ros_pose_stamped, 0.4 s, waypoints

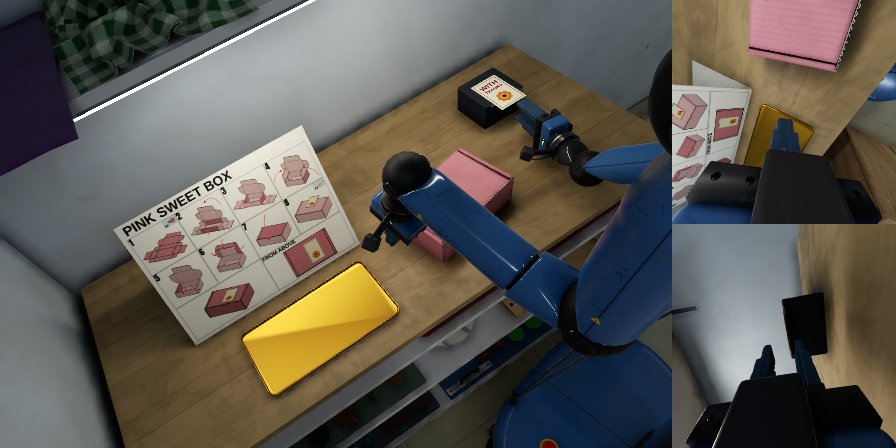R 534 -260 82, 95 -32 -1, -2 -1 -100, 30. L 474 229 147, 26 0 -97, -97 -1 -26, 0. Base. Camera 29 568 927, 56 -28 -78, -65 -74 -19
right_pose: {position: {x: 0.5342, y: -0.2601, z: 0.0816}, orientation: {x: -0.417, y: 0.577, z: -0.574, w: 0.405}}
right_gripper: {position: 0.0302}
left_pose: {position: {x: 0.4739, y: 0.2295, z: 0.1466}, orientation: {x: -0.704, y: 0.699, z: -0.093, w: 0.091}}
left_gripper: {position: 0.0000}
base: {forward: 0.0000, left: 0.0000, turn_left: 0.000}

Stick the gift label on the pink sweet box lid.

right_pose: {position: {x: 0.5359, y: -0.2622, z: 0.0798}, orientation: {x: -0.411, y: 0.582, z: -0.576, w: 0.401}}
left_pose: {position: {x: 0.4738, y: 0.2295, z: 0.1466}, orientation: {x: -0.704, y: 0.699, z: -0.094, w: 0.091}}
left_gripper: {position: 0.0003}
base: {forward: -0.0001, left: -0.0001, turn_left: 0.000}
